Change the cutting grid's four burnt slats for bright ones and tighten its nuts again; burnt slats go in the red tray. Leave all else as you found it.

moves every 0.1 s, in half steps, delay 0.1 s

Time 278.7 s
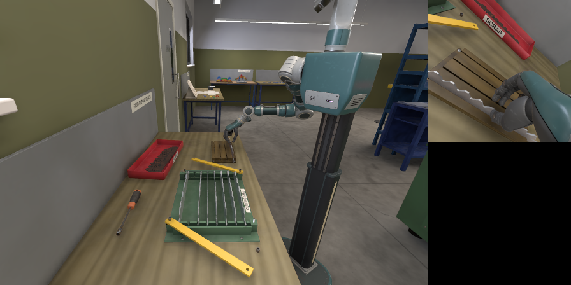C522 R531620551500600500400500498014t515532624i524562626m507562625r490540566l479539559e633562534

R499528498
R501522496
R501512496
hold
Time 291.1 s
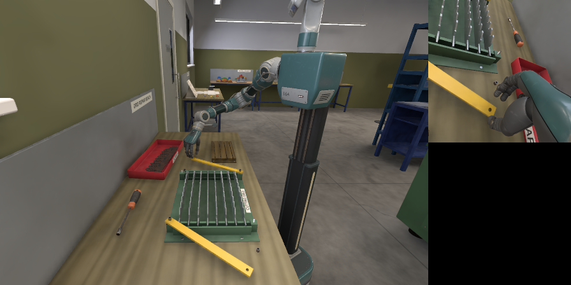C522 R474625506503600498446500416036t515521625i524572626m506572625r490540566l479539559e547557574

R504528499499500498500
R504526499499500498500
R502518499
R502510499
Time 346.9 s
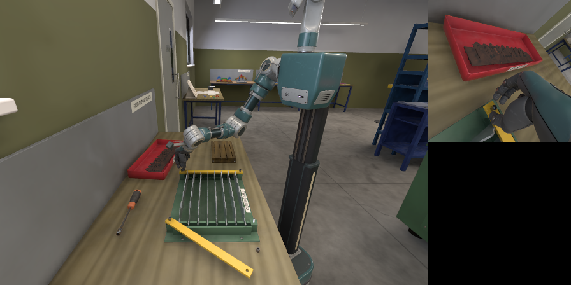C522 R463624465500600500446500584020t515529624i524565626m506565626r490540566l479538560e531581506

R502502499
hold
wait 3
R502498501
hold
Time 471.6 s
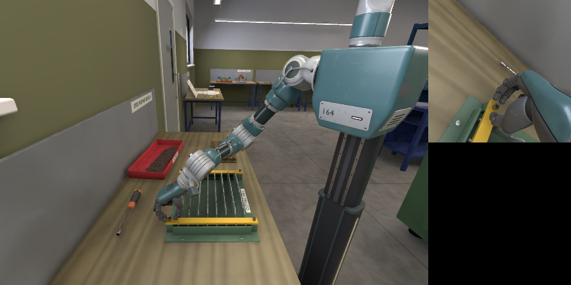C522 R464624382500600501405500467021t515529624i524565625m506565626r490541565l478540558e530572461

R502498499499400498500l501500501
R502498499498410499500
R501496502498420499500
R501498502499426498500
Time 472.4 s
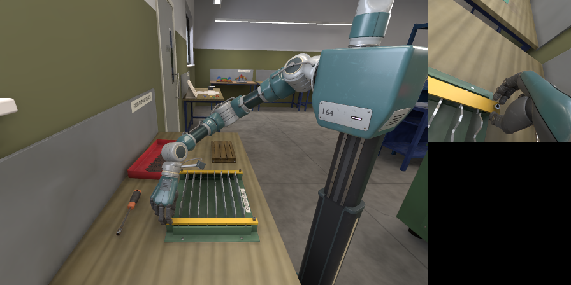C522 R465624382500600501503501400021t515529624i524565625m506564625r490541566l479539559e513554464

R504496499499402498500
R502496499499398498500
R502498499500396500500
R504498499502398499500
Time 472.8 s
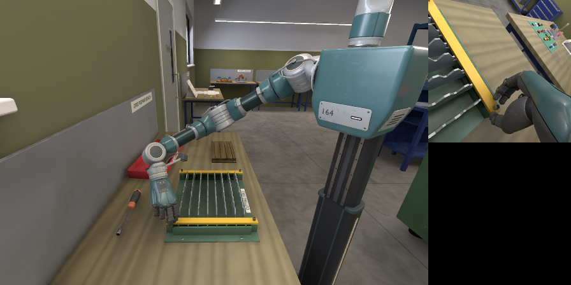C522 R464624382500600499570500429021t515529624i524565625m506565626r490541566l479539559e505554446

R504498499504400499500
R502498499502410501500
R502498501502422501500
R503498503502450501500
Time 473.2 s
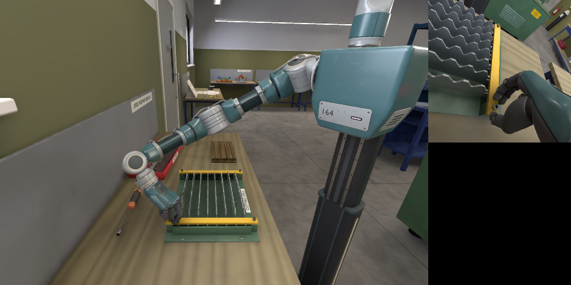C522 R465624381500600499598500481021t515529624i524565625m506565626r490541566l479539559e500550427

R502496501502480499500
R502498501
hold
Rt500501500m500498499
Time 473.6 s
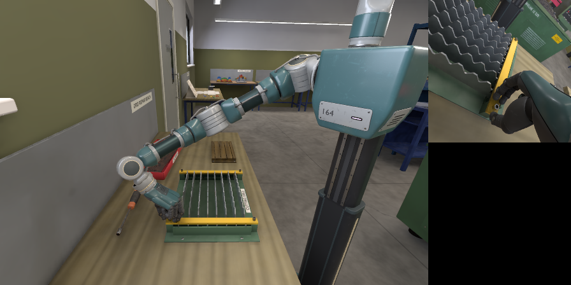C522 R464624382501600500600499497021t515529624i524565625m506565626r490541566l479539559e500550425

R504500499501498502500t500504501i500496501m500494500
R504500499501496502500t500504500i500496500m500495500
R504500501501494502500t500505500i500495500m500495500
R504500501500494500500t500505500i500494500m500495500
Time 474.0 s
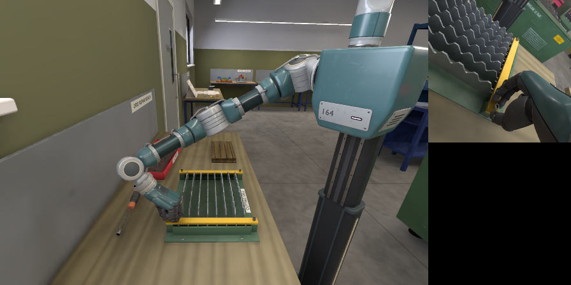C522 R464625382500600500600500500012t515533624i524561625m506559625r490541566l479539559e500550424

Rt500504500m500495500
Rt500505500i500494500m500495500
R502500499501502502500t500500499i500494500m500499500
R502500499501506502500t500502499i500498499m500499499
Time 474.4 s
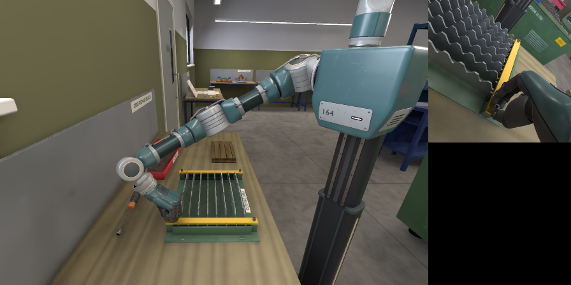C522 R464624381500600500600500501004t515536625i524555626m506555626r490541566l479539559e500549424

R504500501500532500500t501508497i499498498m500496497r500500499e499500519
R504502501500562500500t501513496i499496497m499493496r500500497l500500497
R504500501498584501500t502514496
R504500501499598502500t502514496i499495499r500500497
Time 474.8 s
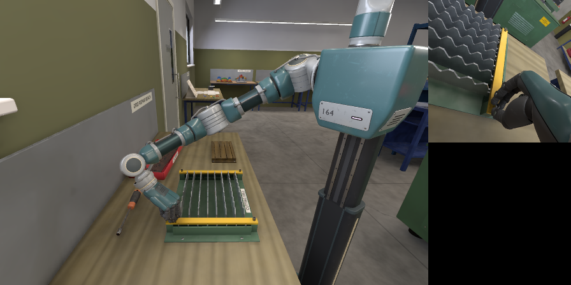C522 R464625382500600501588501453000t515538624i524554625m506553624r490541563l479540556e501551434

R506500500498604501500i498495499r500500497l501501498
R506500498498604501500i498495498m500494498l501501498e539514603
R506500498499604502500r500500497l500500498
R504500499499604502500l500500498
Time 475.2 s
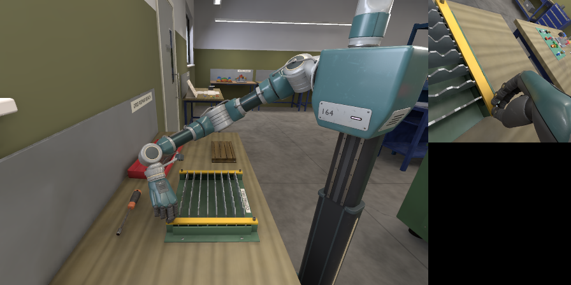C522 R464624382500600501539501408000t515539624i523554625m506553625r490541560l479540554e509555456

R504500499496598501500r500500497l500500498
R504500499499592502500
R503500497499584502500r499501498l500501498e530504539
R505500496499576502500
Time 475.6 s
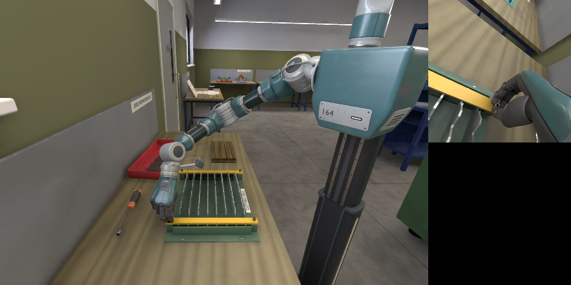C522 R465624382500600501472501404000t515539624i523554625m506553625r490541558l479541552e516554468

R505500496498576501500e538534509
R505500494498580501500t501512495i499494498r500501499
R505500494499588502500
R503500495499598502500
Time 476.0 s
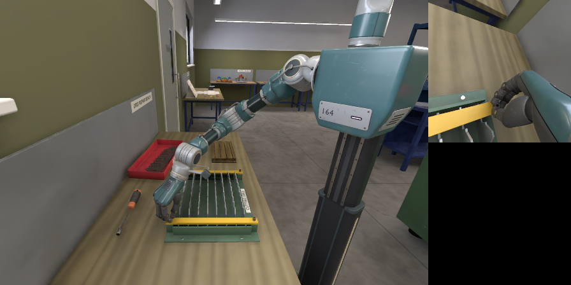C522 R464624382500600500423500437000t515539624i524553625m506553625r490542556l478541551e525564468

R503500495501604502500
R501500498501604502500
R501500498501604502500
R501500498501606502500
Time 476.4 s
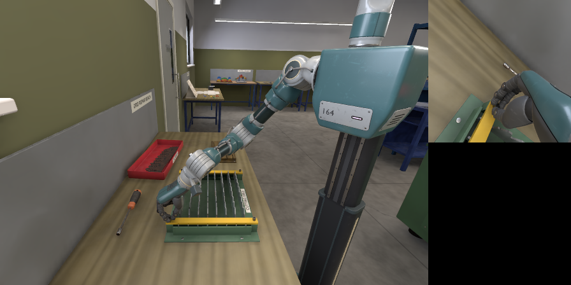C522 R464624382500600500400500509000t514538624i524553625m506553625r490542556l478541551e534579450

R501500498501604502500
R502498499500602500500
R502498499500594500500e492504396
R502500499500582500500e479490416
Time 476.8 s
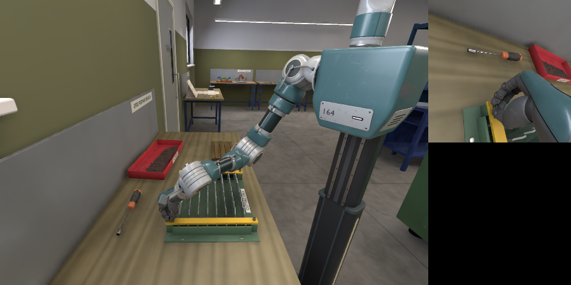C522 R464624382500600499432500574000t514538624i524553625m506553625r490542556l478541551e535584427

R502498499502554499500
R504498499502524499500
hold
hold
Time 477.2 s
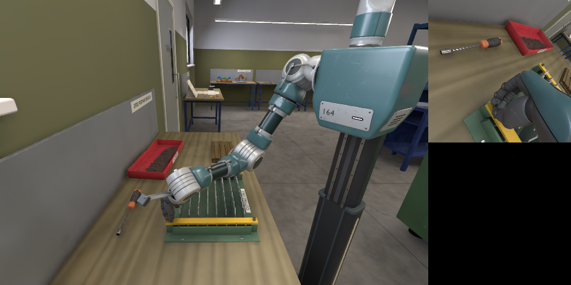C522 R464625382499600500453500588000t514538624i524553625m506553625r490542556l478541551e534583420

R502498499t502508498i499497499m500496498
R500498500t500502500i500499500m500499500
R500496500500498500500t500499500i500501500m500501500
Rt500499500i500502500m500502500
R502498499500496500500t500499499i500503500m500502500
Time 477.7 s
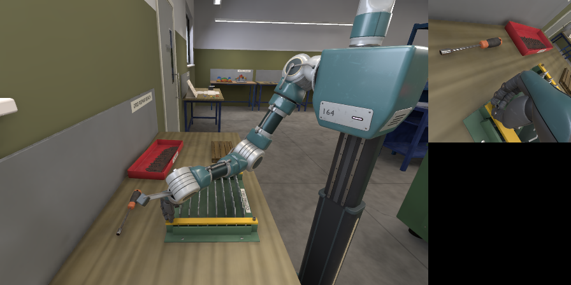C522 R464624382500600500452500588003t514536624i524554625m506554625r490542556l478541551e533582420

R502498499500488500500t500499499i500503500m500503500
R504498499500462500500t500494500i500507500m500509500r500499502l500499502
R504498501502434499500t501491500i500508500m500512499l501497503e503502574
R504498501502412499500t501494501m500508500r500499506l500498505
